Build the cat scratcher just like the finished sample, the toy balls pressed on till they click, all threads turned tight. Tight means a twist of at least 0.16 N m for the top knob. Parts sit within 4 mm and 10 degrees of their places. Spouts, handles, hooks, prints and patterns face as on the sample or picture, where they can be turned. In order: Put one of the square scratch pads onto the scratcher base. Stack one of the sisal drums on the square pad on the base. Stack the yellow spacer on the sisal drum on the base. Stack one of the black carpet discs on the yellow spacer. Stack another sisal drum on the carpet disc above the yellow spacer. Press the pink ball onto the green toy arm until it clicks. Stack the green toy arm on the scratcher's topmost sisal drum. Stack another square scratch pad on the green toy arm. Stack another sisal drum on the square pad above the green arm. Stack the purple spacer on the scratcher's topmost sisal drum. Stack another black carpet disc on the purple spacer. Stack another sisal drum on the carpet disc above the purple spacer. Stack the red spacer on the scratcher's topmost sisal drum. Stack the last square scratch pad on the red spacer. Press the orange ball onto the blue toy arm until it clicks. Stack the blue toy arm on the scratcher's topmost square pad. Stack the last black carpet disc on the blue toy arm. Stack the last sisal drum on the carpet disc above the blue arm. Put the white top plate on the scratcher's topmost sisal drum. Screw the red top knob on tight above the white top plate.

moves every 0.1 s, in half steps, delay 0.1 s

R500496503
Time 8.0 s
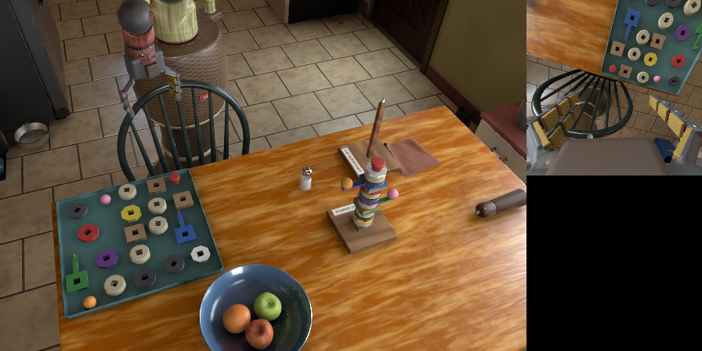C547 R426708510500600499422500438132e425573593

B503497500
B511488500
B520479500
B524476500
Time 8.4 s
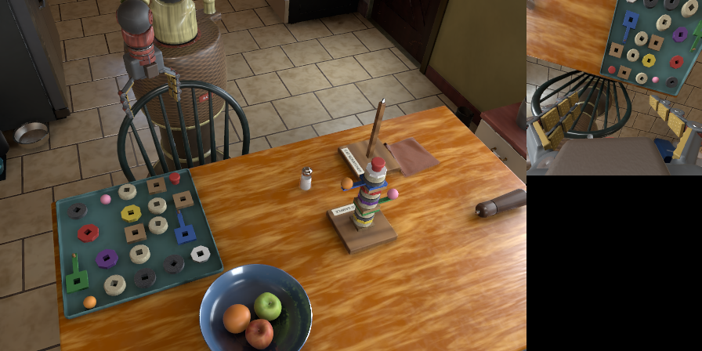C547 R425707507500600499422499438132e424573590

B521479499
B512488499
hold
hold
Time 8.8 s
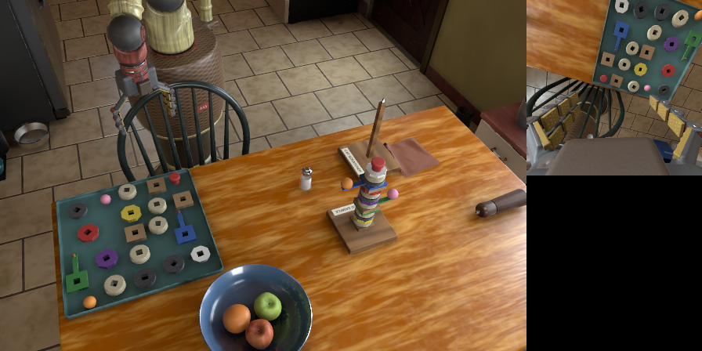C547 R423708494500600500422500438132e423573578

hold
hold
hold
hold
